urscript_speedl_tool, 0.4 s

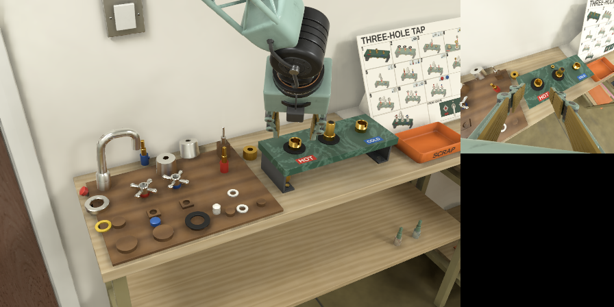R 149 552 887, 11 82 56, 99 -3 -16, 70. Camera 720, 0 57 82, 100 -1 0

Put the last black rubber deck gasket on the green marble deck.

speedl(in_tool([-0.142, -0.148, -0.088, 0.10, 0.17, -0.14]), a=5)
rq_move(153)
